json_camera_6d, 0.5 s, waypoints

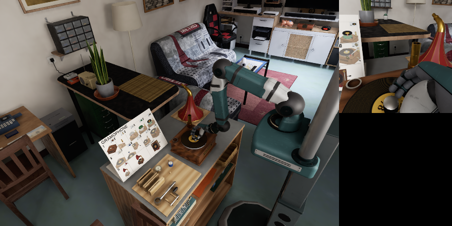R 165 156 1374, -56 74 38, -23 -58 78, 39, tips 13 19 124, 24 74 125, 7 73 125. Base. Camera 1107, -7 -79 -60
{"arm": {"position": [0.165, 0.156, 1.374], "rotation": [-0.799, -0.345, -0.492, -0.231, -0.580, 0.781], "gripper": 0.039, "thumb": [0.013, 0.019, 0.124], "index": [0.024, 0.074, 0.125], "middle": [0.007, 0.073, 0.125]}, "base": [0.000, 0.000, 0.000]}

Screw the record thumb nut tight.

{"arm": {"position": [0.165, 0.153, 1.373], "rotation": [-0.831, -0.252, -0.496, -0.290, -0.563, 0.773], "gripper": 0.046, "thumb": [0.015, 0.018, 0.124], "index": [0.024, 0.075, 0.125], "middle": [0.006, 0.080, 0.125]}, "base": [0.000, 0.000, 0.000]}
